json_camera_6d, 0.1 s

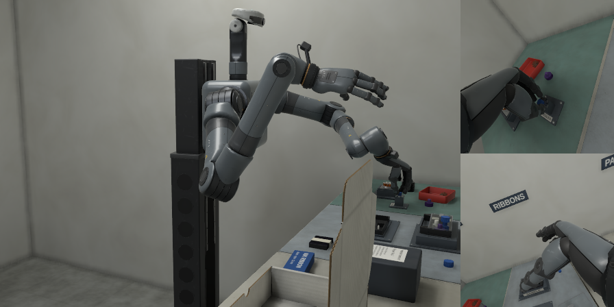R 345 -153 1193, 74 43 52, 58 -1 -82, 96, tips 17 -13 122, 29 106 123, 6 107 125, -18 107 121. L 595 128 1615, 6 98 20, -89 14 -43, 15, tips 17 -31 123, 25 -62 124, 6 -62 124, -13 -40 66. Base. Camera 1232, 0 -99 -17
{"right": {"position": [0.345, -0.153, 1.193], "rotation": [0.344, -0.904, 0.252, 0.578, -0.007, -0.816], "gripper": 0.096, "thumb": [0.017, -0.013, 0.122], "index": [0.029, 0.106, 0.123], "middle": [0.006, 0.107, 0.125], "ring": [-0.018, 0.107, 0.121]}, "left": {"position": [0.595, 0.128, 1.615], "rotation": [0.445, 0.154, -0.882, -0.894, 0.138, -0.427], "gripper": 0.015, "thumb": [0.017, -0.031, 0.123], "index": [0.025, -0.062, 0.124], "middle": [0.006, -0.062, 0.124], "ring": [-0.013, -0.040, 0.066]}, "base": [0.000, 0.000, 0.000]}

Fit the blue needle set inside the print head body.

{"right": {"position": [0.344, -0.153, 1.193], "rotation": [0.344, -0.904, 0.252, 0.578, -0.007, -0.816], "gripper": 0.096, "thumb": [0.017, -0.013, 0.122], "index": [0.029, 0.106, 0.124], "middle": [0.006, 0.107, 0.125], "ring": [-0.018, 0.107, 0.121]}, "left": {"position": [0.594, 0.133, 1.616], "rotation": [0.446, 0.153, -0.882, -0.893, 0.138, -0.427], "gripper": 0.017, "thumb": [0.017, -0.030, 0.123], "index": [0.025, -0.064, 0.125], "middle": [0.006, -0.064, 0.125], "ring": [-0.013, -0.040, 0.067]}, "base": [0.000, 0.000, 0.000]}
